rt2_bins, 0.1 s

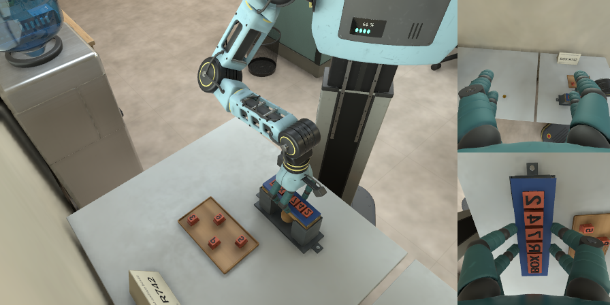R 344 -144 116, 1 1 -100, 79 -61 1, 44, tips 18 -29 130, 19 31 130, -19 31 130, -19 -29 130. L 446 159 555, 66 -44 -60, -54 -84 1, 112, tips 19 66 131, 19 -66 131, -19 -66 131, -19 66 131. Base. Camera 863 -132 882, -63 -21 -75, -25 97 -6

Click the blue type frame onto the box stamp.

0 128 128 131 128 128 128 188 128 128 128 128 128 128 128 128 128 128 128 128 128 128 128 128 128 128 0 128 128 128 128 128 128 128 128 128 128 128 128 128 128 128
